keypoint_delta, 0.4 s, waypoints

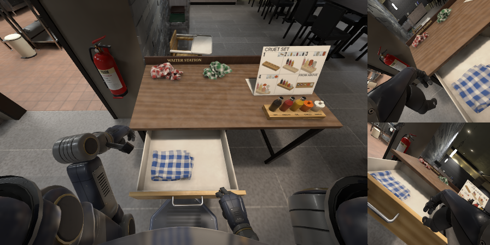R 151 626 62, -6 92 38, -15 -38 91, 10, tips 15 33 124, 24 57 125, 7 58 125, -10 40 66, -21 39 60. L -229 500 247, 0 100 0, -9 0 -100, 36, tips 15 -22 124, 24 -72 125, 7 -72 125, -10 -40 66, -21 -39 60. Base. Head 0 54. Camera 1453, 0 81 58, 100 0 0

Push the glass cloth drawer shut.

R501603475497485539502488519t500509500i500494500m500492500r500500500l500500500 L500500500500501505500501496t500501500i500500500m500499500r500500500l500500500 B500500500
